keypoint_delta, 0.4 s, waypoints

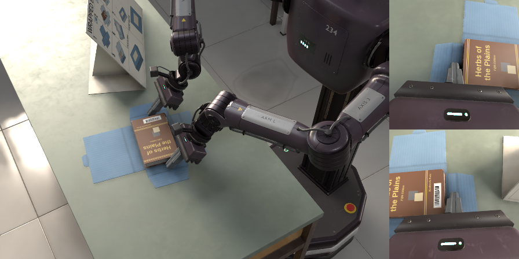R -158 1196 1011, -59 78 -21, -32 1 95, 0. L -91 1196 811, -59 78 -20, -32 0 95, 0. Base. Camera 1213, -2 79 62, 100 2 0

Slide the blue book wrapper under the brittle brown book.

R561504523503502501503502501 L561503522502503504505503496 B500500500
